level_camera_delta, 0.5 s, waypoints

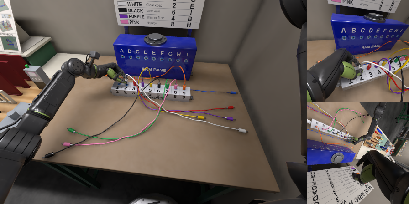R 74 30 548, -10 60 80, -68 54 -49, 15, tips 15 26 124, 15 68 125, 6 44 74, -10 40 66, -21 39 60. L -137 431 521, 69 72 -7, -12 2 -99, 2, tips 16 -34 124, 16 -57 126, 7 -45 62, -10 -43 56, -22 -42 51. Base. Head -8 49. Camera 505, 0 75 66, 100 0 0

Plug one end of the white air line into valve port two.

R500500500500500500499t500500500i500499500m500500500r500500500l500500500 L500505500500500500498t503471487i506528486m500500500r500500500l500500500 B500500500
